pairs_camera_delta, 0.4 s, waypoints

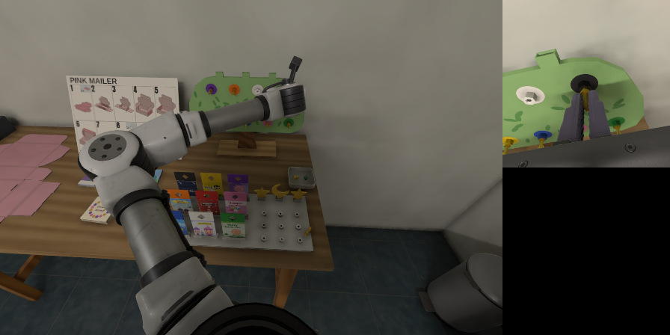R 98 -233 700, 5 -37 93, 100 3 -4, 8. Base. Camera 1342, 0 -72 -69

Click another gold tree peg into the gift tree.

position x=+1 y=-4 z=+5 rotation rx=+0.3 ry=+0.1 rz=+0.1 grip=-8 | base forward=+0 left=+0 turn_left=+0.0
